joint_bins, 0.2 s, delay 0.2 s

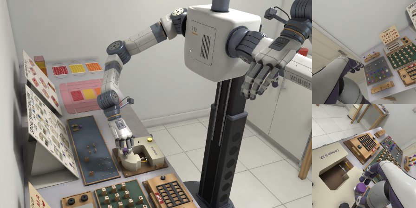R joints 60 25 -90 80 95 -46 -54, 492 7 84, 1 0 -100, -12 99 0, 31, tips 15 24 125, 23 70 125, 6 70 125, -10 40 66, -21 39 60. L joints -49 74 100 122 96 -102 17, 320 473 535, 0 0 -100, -100 0 0, 96, tips 15 12 123, 21 -106 124, 4 -106 125, -13 -107 122, -28 -104 102. Torso joints 835. Base. Camera 939 921 859, -48 -74 -48, -85 53 4

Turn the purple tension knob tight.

135 100 124 88 131 76 51 81 128 128 128 128 128 128 128 128 128 128 128 128 128 128 128 128 128 128 128 128 128 128 255 128 128 128 128 128 128 128 128 128 128 128 128 128 128 128 128 128 128 128
